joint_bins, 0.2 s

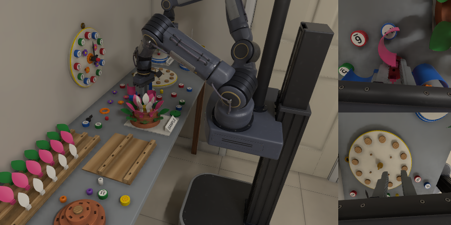R joints 21 28 9 81 -26 69 73, 502 -381 202, 0 -1 -100, -97 -23 0, 25. L joints -14 66 20 78 -45 56 -142, 508 -42 34, 0 -1 -100, 31 95 -1, 20. Torso joints 526. Base. Camera 52 1056 680, 24 -81 -53, -95 -31 4

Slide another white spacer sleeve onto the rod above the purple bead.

128 128 128 128 128 128 128 57 128 125 129 128 130 131 127 64 128 128 128 128
